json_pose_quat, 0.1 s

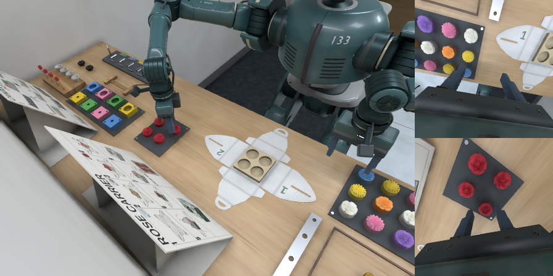R 466 -288 51, 1 1 -100, -70 -71 -1, 47. L 338 216 118, 1 1 -100, 0 -100 -1, 79. Base. Camera 806 226 659, -45 -47 -76, -64 76 -9
{"right": {"position": [0.466, -0.288, 0.051], "rotation": [0.005, -0.925, 0.381, -0.003], "gripper": 0.047}, "left": {"position": [0.338, 0.216, 0.118], "rotation": [0.004, -1.000, 0.001, -0.003], "gripper": 0.079}, "base": [0.000, 0.000, 0.000]}

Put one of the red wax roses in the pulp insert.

{"right": {"position": [0.464, -0.286, 0.047]}, "left": {"rotation": [0.003, -1.000, 0.001, -0.004]}}
